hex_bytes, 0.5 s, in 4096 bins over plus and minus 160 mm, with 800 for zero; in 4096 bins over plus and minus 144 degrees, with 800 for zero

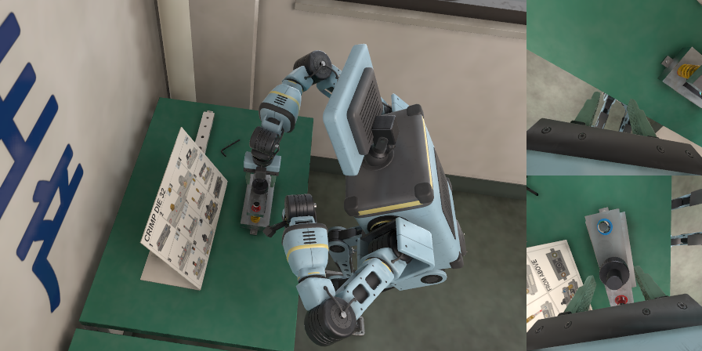R 68 1271 892, 0 100 0, 99 0 -11, 68. L 163 1283 673, 0 100 -1, -20 1 98, 49. Base. Camera 2260, 5 81 58, 100 -6 0

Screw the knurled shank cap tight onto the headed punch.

B2A7A157E8008008006158008008008008008008DA800800800
